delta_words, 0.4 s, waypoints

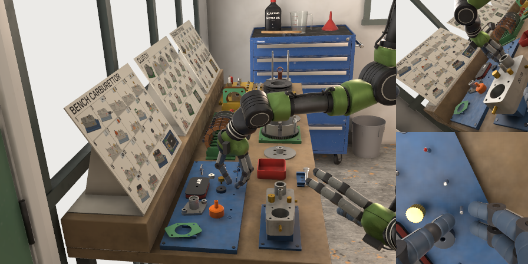R 68 582 1075, 0 100 0, 85 0 -53, 14, tips 0 -16 145, 12 15 146, -12 15 147. L 236 445 735, -56 -6 82, 50 76 40, 126, tips 0 75 145, 12 -74 147, -12 -74 147. Base. Camera 608, -2 37 93, 100 6 0

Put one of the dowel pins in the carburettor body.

R down 8 tipaway 0 open 1t500501500i500500501m500501499 L near 1 tipaway 0 B500499500
